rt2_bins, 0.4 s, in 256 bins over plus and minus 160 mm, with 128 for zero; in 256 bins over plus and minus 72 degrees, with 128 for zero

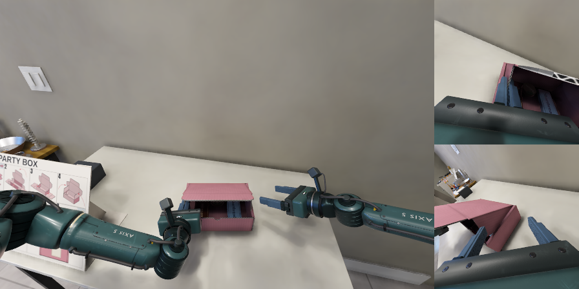R 513 -186 904, 61 67 -43, 66 -72 -20, 88. L 501 98 883, 95 1 -33, 3 -100 6, 2. Base. Camera 118 -1 1360, 84 -1 -54, -1 -100 0

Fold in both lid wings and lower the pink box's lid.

0 167 136 126 145 152 160 1 128 128 128 128 128 128 255 128 128 128
